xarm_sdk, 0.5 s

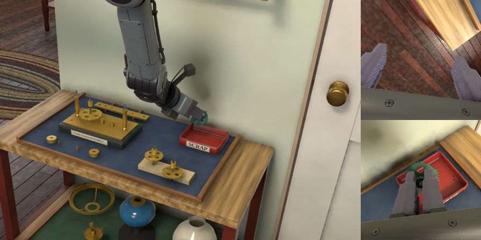R 442 -628 115, 69 -40 -61, -49 -87 1, 12. L 394 -11 218, -2 -16 -99, -79 -60 11, 94. Base. Camera -637 -917 723, 83 26 -50, 33 -94 6
right.set_servo_cartesian([442.0, -628.4, 114.9, 178.7, -52.6, -28.2])
right.set_gripper_position(110)
left.set_servo_cartesian([393.5, -10.8, 217.8, 173.6, -6.5, -52.3])
left.set_gripper_position(850)
base.move(0.0, 0.0, 0.0)

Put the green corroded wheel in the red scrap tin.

right.set_servo_cartesian([444.6, -642.0, 98.0, 179.8, -54.8, -30.4])
right.set_gripper_position(1)
left.set_servo_cartesian([393.2, -10.6, 217.5, 173.6, -6.5, -52.3])
base.move(-0.1, 0.0, 0.0)
